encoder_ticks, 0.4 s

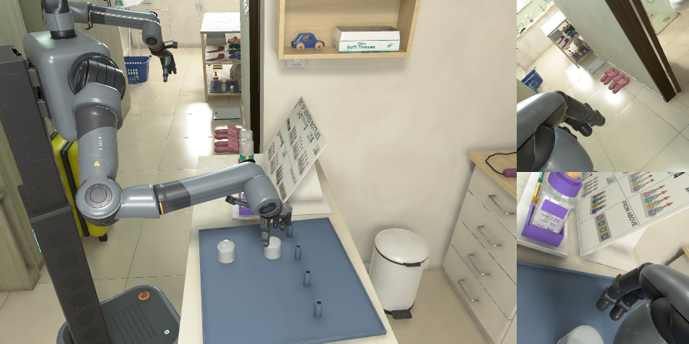R joints -28 43 25 107 75 -65 -44, 368 -513 921, 0 1 -100, 90 45 1, 64, tips 17 6 123, 27 86 124, 6 87 124, -13 40 67. L joints 56 102 -61 109 -116 71 -98, 518 424 1118, 0 0 -100, -64 -77 0, 96, tips 17 13 122, 29 -106 123, 6 -107 125, -18 -107 121. Torso joints 785. Camera -177 -1183 1627, 51 69 -51, 81 -59 0
1728,2538,2328,3270,2904,1312,1543,64,17,6,123,27,86,124,6,87,124,-13,40,67,2689,3206,1351,3293,729,2855,935,96,17,13,122,29,-106,123,6,-107,125,-18,-107,121,785

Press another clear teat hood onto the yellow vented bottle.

1732,2534,2318,3259,2898,1319,1536,59,17,10,123,27,83,124,6,84,124,-13,40,66,2689,3206,1351,3293,729,2855,935,96,17,13,122,29,-106,123,6,-107,125,-18,-107,121,785
